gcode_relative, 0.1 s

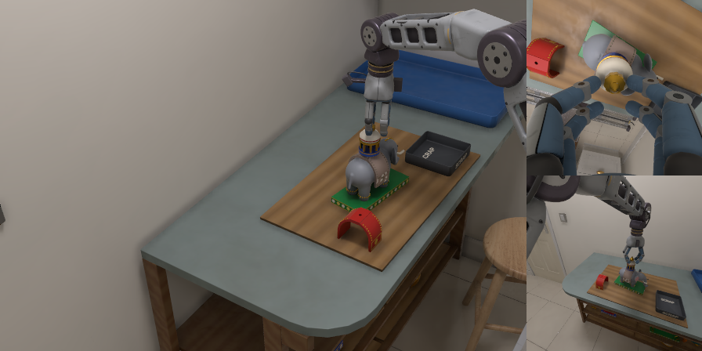R 884 -249 227, 0 -1 -100, 36 -93 1, 30, tips 19 -23 147, 18 23 147, -18 22 147, -18 -22 146. Base. Camera 244 1106 1131, 49 -66 -58, -82 -57 -5

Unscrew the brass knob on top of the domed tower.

G91 G1 X0.0 Y3.9 Z0.1 A0.2 B-0.1 C-12.0 S29.1
